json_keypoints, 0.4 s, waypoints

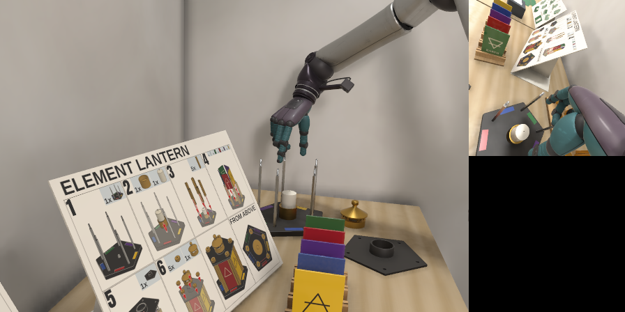R 511 -235 982, 0 0 -100, 54 84 0, 60, tips 15 -1 126, 19 97 126, 5 51 103, -10 40 66, -22 39 60. Base. Camera 432 821 1255, 20 -94 -26, -98 -21 3
{"arm": {"points": [511.1, -235.7, 1101.5, 489.3, -269.1, 981.5, 532.2, -201.6, 981.6], "thumb": [14.7, -0.8, 125.6], "index": [19.2, 97.1, 126.4], "middle": [5.0, 51.3, 102.7], "ring": [-10.2, 40.3, 66.2], "little": [-21.5, 39.3, 59.6]}, "base": [0.0, 0.0, 0.000]}

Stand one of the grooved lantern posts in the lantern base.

{"arm": {"points": [511.1, -235.6, 1101.4, 486.2, -273.8, 981.4, 535.3, -196.6, 981.5], "thumb": [14.7, -11.8, 122.6], "index": [15.6, 105.2, 123.9], "middle": [6.1, 43.8, 73.8], "ring": [-10.3, 40.2, 65.4], "little": [-21.2, 39.3, 59.7]}}
